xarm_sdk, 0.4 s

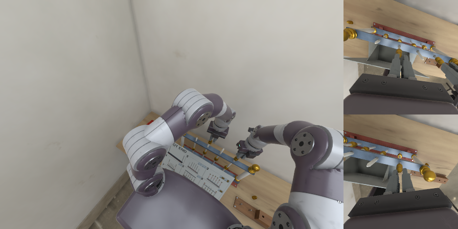R 434 -135 320, 0 0 -100, 41 -91 0, 13. L 433 31 349, 0 0 -100, 9 -100 0, 10. Base. Camera 9 42 969, 55 36 -76, 55 -84 0
right.set_servo_cartesian([434.0, -135.1, 320.3, 179.9, 0.1, 23.9])
right.set_gripper_position(117)
left.set_servo_cartesian([433.2, 30.6, 348.6, 179.7, -0.3, 5.4])
left.set_gripper_position(89)
base.move(0.0, 0.0, 0.0)

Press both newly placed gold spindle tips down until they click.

right.set_servo_cartesian([433.4, -135.3, 318.6, 179.8, 0.1, 23.9])
right.set_gripper_position(0)
left.set_servo_cartesian([432.1, 30.4, 346.7, 179.7, -0.2, 5.4])
left.set_gripper_position(0)
base.move(-0.1, -0.1, 0.0)
